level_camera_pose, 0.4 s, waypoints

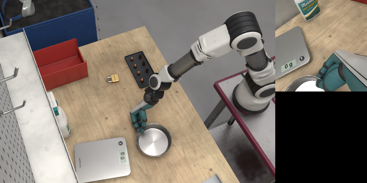R 51 1266 557, 12 64 -76, -78 54 33, 0, tips 15 39 124, 21 52 125, 4 53 124, -12 49 122. Camera 1300, 3 86 51, 100 -3 0
R513817389512564424422554533000t500500500i500500500m500500500r500500500

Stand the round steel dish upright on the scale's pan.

R512812389512563424422554533000t503528486i499482491m501491496r500497499
